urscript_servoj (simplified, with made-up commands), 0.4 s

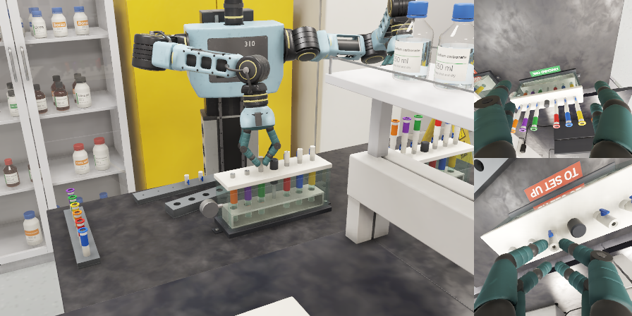R joints 100 14 -101 72 94 -77 -24, 575 -33 179, 18 4 -98, 14 99 6, 13, tips 18 -14 129, 19 16 130, -19 10 128, -19 -10 129. L joints 128 107 -95 121 93 -108 -75, 340 462 293, 26 0 -97, 0 100 0, 112, tips 19 66 131, 19 -66 131, -19 -66 131, -19 66 131. Torso joints 688. Base. Camera 1608 -273 615, -91 16 -38, 18 98 -3
right: servoj([1.7466, 0.2521, -1.7688, 1.2511, 1.6472, -1.3468, -0.4266])
right: rq_move(224)
right: set_thumb([0.018, -0.014, 0.129])
right: set_index([0.019, 0.016, 0.130])
right: set_middle([-0.019, 0.010, 0.128])
right: set_ring([-0.019, -0.010, 0.129])
left: servoj([2.2306, 1.8737, -1.6548, 2.1174, 1.6247, -1.8820, -1.3131])
left: rq_move(0)
left: set_thumb([0.019, 0.066, 0.131])
left: set_index([0.019, -0.066, 0.131])
left: set_middle([-0.019, -0.066, 0.131])
left: set_ring([-0.019, 0.066, 0.131])
set_torso([0.688])
set_base([0.000, 0.000, 0.0000])

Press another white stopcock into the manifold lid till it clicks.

right: rq_move(211)
right: set_thumb([0.019, -0.018, 0.131])
right: set_index([0.019, 0.018, 0.130])
right: set_middle([-0.019, 0.018, 0.131])
right: set_ring([-0.019, -0.018, 0.131])
set_base([0.000, 0.000, 0.0001])
